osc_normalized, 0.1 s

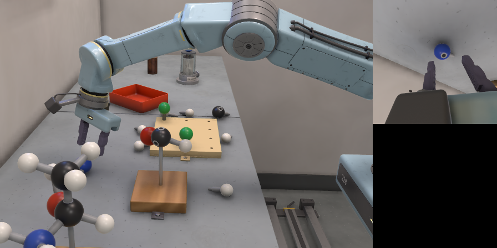R 788 -57 74, 24 7 -97, -80 58 -16, 49. Base. Camera 554 819 475, 0 -93 -37, -100 -1 3

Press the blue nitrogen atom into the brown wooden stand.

[0.006, 0.001, -0.011, 0.022, -0.006, 0.011, -0.36, 0.000, 0.000, 0.000]
